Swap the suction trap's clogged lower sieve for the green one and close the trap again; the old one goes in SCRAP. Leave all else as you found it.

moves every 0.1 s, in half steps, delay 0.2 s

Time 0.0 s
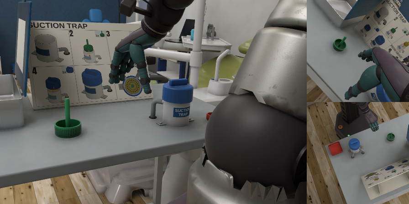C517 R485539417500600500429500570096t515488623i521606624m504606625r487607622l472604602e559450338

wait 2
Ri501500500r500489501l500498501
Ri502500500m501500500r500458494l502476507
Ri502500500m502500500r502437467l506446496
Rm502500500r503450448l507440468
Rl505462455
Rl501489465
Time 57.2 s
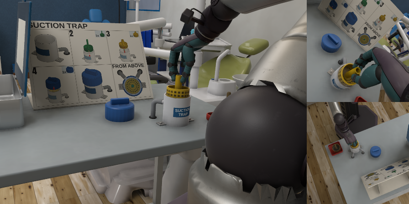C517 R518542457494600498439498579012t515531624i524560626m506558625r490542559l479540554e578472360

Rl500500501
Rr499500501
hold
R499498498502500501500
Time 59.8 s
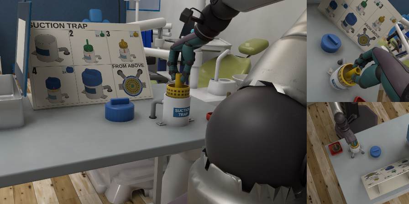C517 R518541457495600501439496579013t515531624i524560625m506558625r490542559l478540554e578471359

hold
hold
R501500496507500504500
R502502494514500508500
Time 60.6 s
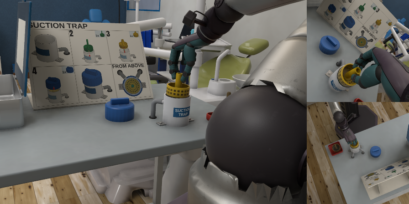C517 R518541457491599508440488579013t515531624i524560625m506558625r490542560l479540555e581472357

R501504496495500496500
R498506499493500494500
R495510503492500493500
R495512503493500494500
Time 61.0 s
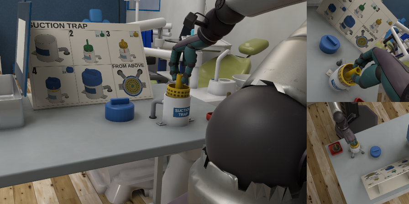C517 R519542456492599506440490579013t515531624i524560625m506558625r490542560l479540555e581472357

hold
Ri499496499
Rt501505499m500497499r500500499l500500499
hold
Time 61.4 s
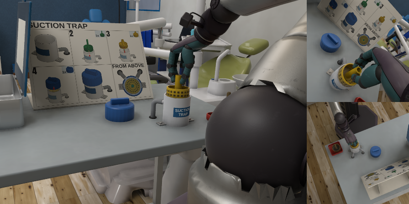C517 R518543457495600503439495579012t515532624i524560625m506558625r490542560l478540554e579471359

hold
R499492496
R499484496
R499484496
R501488498t500504499i500497499m500499499
hold
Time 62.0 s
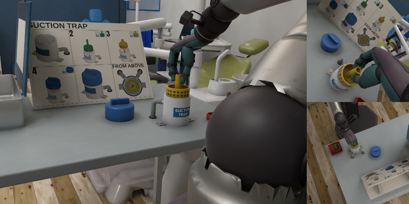C517 R518542457495600503439495579012t516531624i523560625m506558625r490542559l478540554e578471359

Rr500500501l501500501
hold
hold
R501502496507500506500
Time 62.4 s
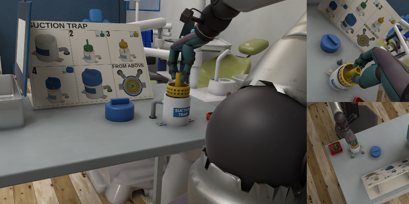C517 R518541457495600503439495579013t515531624i524560625m506558625r490542560l479540555e578471359

R502502494512500510500
R504504495
R502504494
hold
R502502494
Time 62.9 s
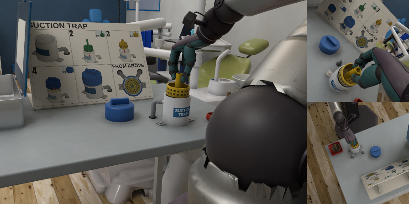C517 R519542457491599508440488579013t515531624i524560625m506558625r490542560l479540555e581472357

R501504496497500497500
R498506499493500494500
R495508503492500493500
R495510503493500494500
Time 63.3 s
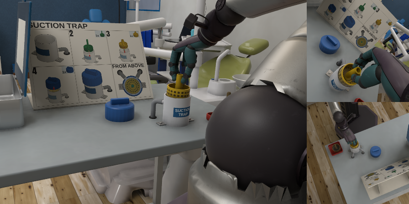C517 R519543456491599507440490579013t515531624i524560625m506558625r490542560l479540555e581472357

R498506501
hold
hold
hold
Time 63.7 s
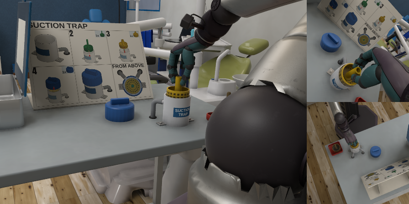C517 R518544457495600503439494579013t515531624i524560625m506558625r490542560l479540555e579471359

R499512498
R496524499501500502500
R497536497
R498536499
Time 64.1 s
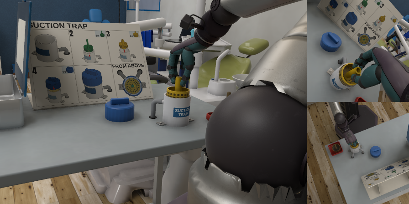C517 R518545457495600503439494579013t515531624i524560625m506558625r490542560l479540555e579472360

R499532498
R499524498
R499514498
hold
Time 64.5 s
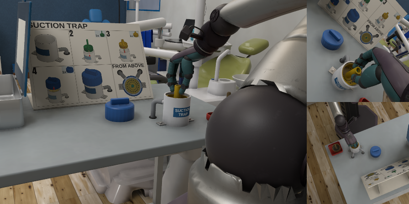C517 R518552457493600503439493579013t515531624i524560625m506558625r490542560l479540555e580474361

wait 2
Rt500503499m500499500
R501496498t500501500i500499500
Rt500499500i500501500m500501500
Rt500497500i500503500m500503500
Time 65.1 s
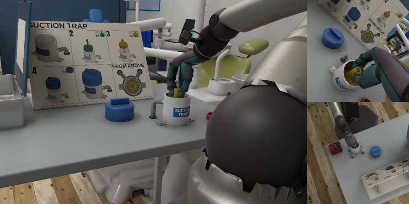C517 R518553457494600503439493579013t515531624i524560625m506558625r490542560l479540555e580474362

R499496498t500495500i500505500m500506500
R499492498t500484500i500517500m500519500r500500502l500500502
R499476498t500474500i500526500m500527500l500499503
R497456497t500467500i500534500m500533501r500500502
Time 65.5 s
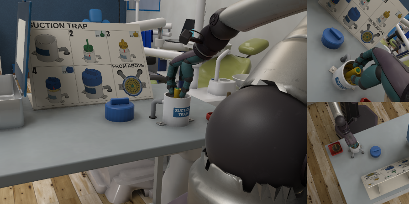C517 R518552457494600503439493579028t515524624i524568626m506567625r490542561l479540555e580474361

R479438500501496498500t500470498i499526499m500529500r500500502l500499502e489486495
R453432503499492498500r500500502l500500502
R418450509499486498500t500494498i500506498r500500502
R390474513497482495500
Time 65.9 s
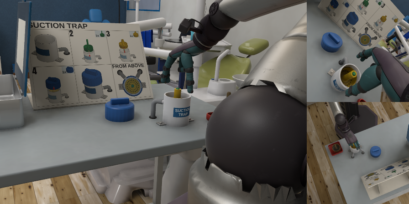C517 R515543457494600503438494578096t515488623i524603625m506604626r490541564l478539558e578472361

R373492515497480495500r500499501
R366498515498478493500i500501500
R368502515498476493500r500499501
R377510514500476494500e432530574
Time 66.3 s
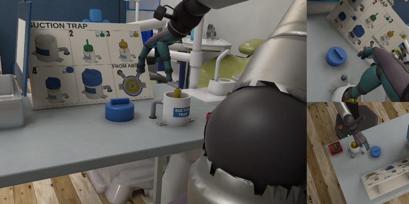C517 R494540460497600501429497570096t515488622i524606624m506606625r490541565l478539559e567472371

R405538510499484496500
R438566505
R470574502
R490562499
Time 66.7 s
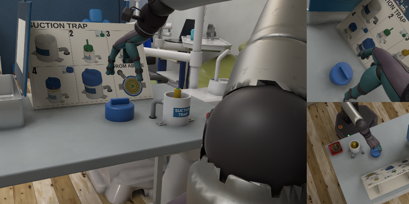C517 R476546462500600499422501562096t515488622i524606624m506606625r490540566l478539559e557477382

R499536498
hold
hold
hold
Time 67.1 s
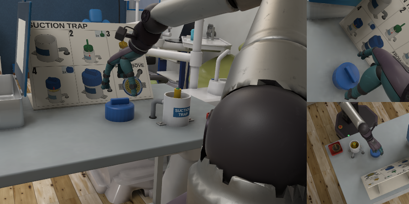C517 R475555462500600500422500562096t515488622i524606624m506606625r490540566l478539559e556479385

hold
R501498498
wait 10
R501502498
R502514499
R504530499
R505542497
R503546497
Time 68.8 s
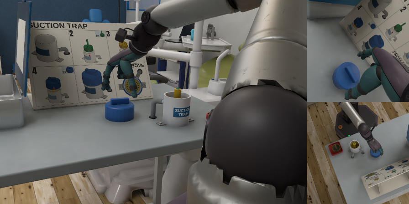C517 R475556463500600500422500562096t515488622i524606624m506606625r490540566l478539559e556480385

R501544498
R501538498
R501524498
hold
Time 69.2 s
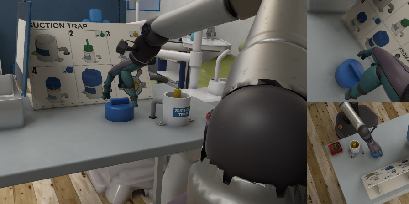C517 R476564463500600500422500562096t515488622i524606624m506606625r490540566l478539559e556483387

hold
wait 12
Rt500509502i500496501m500495500
Rt500512502i500495501
Ri500494501m500495500
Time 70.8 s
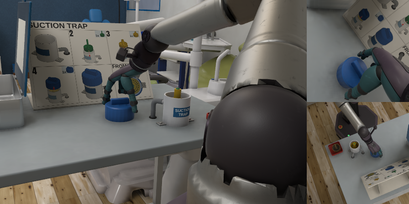C517 R476567463500600500422500562096t515488623i524606624m506606625r490540566l478539559e556483388

Rt500507500i500494500m500495500
Rt500505500i500495500m500495500
Rt499500500i500501500m500495500
Rt500505500i500498500m500499500
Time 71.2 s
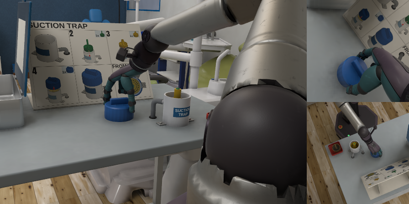C517 R476567463500600500422500562085t515499624i524599625m506600625r490540566l478539559e556483388

Rt500514501i499493501m500496500r500500498l501500499
Rt501523500i499490501m500492500r500500497l501500497
Rt501524500i499489502m500489500
Ri499488502m500488500r500500497l501500497
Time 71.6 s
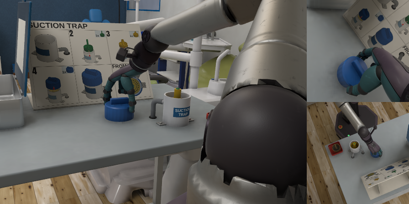C517 R476567463500600500422500562082t515501624i524598625m506598625r490540565l479539559e556483388

R501482498r500500497
R501464498l500500498e506494493
R501434498t501524499r500500497l500500498
R501416496
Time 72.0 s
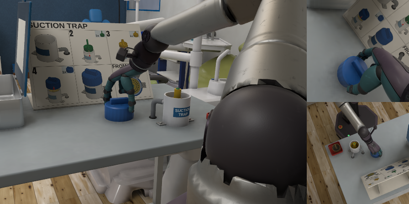C517 R476565463500600500422500562081t515501624i524597626m506597625r490540561l479539555e556483387

R501402498r500501497l500501498
R501398496
R509398497500498500500
R525406493i499488501r500501499l500501499
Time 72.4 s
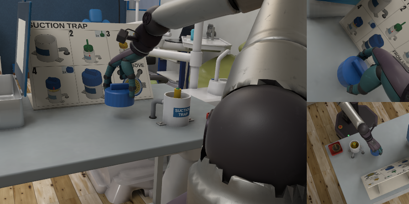C517 R476551463500600500422500562081t515501624i524597626m506598625r490540558l479540553e556477383

R557432490500496500500e538488470
R588460484500494500500e563502464
R612484481500492500500r499501499l500501499
R620494481499490502500
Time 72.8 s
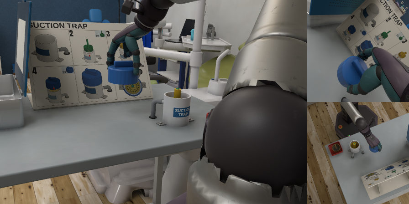C517 R482536462500600500421500561081t515501624i524597625m506598625r490541557l478541552e562474377

R620498481500490500500
R618500481500492500500
R608512482500492500500
R592526483498494499500
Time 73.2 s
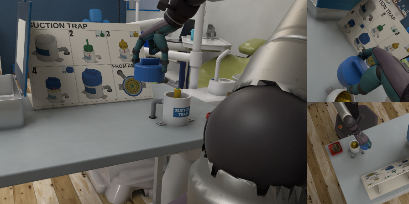C517 R503535459500600501417499556081t515501624i524597625m506598625r490542556l478542551e575477370

R560538488498496499500
R529542492
R507532496
hold
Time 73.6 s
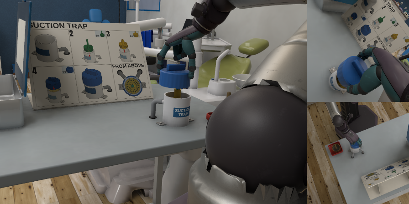C517 R517540457500600500416500554081t515501624i524597625m506598625r490542556l478542551e582481366

hold
hold
hold
R501504498
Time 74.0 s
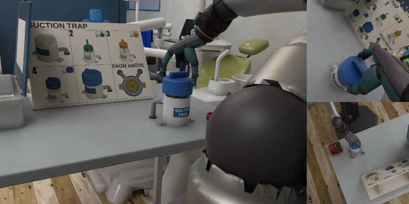C517 R518543457500600500416500554081t515501624i524597625m506598625r490542556l478542551e583481366

R503512497502500501500e510512501
R505516497
R503516497502504501500
R501510498500524500500
R497504495500546500500
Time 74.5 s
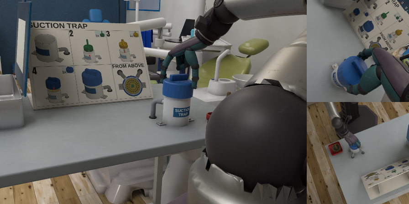C517 R519546457500600501416499554081t515501624i524597625m506598625r490542556l478542551e584483366

R499500498500564500500
R499500498500570500500
R499500498500572500500
R497500497500572500500
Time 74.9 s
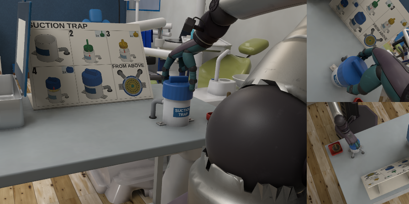C517 R518547456500600500434500575081t515501624i524597625m506597625r490542556l478542551e580475363

R497500497502570501500
R499500498502566501500
R499496498502546501500
R501492498500524500500t503523500r500501499
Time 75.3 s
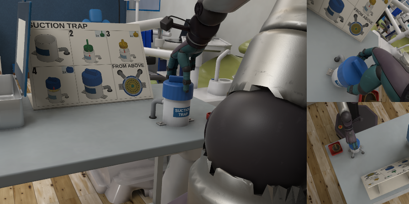C517 R518547456500600500476500597081t514501624i524597625m506597625r490542556l478542551e556455356

R501492498
R501492498
Re502500499
hold
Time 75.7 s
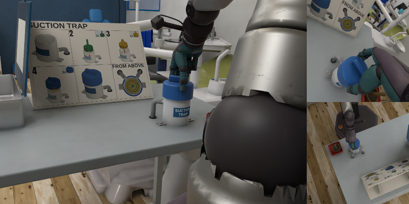C517 R518546456500600500486500599081t515501624i524597625m506597625r490543556l478542551e550453355

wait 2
R499494498t502518500i499491501m500492500
R499496498t500506500i500497500m500497500
Rt500499500i500501500m500501500
Rt500497500i500503500m500503500
R501494498t500496500i500504500m500505500
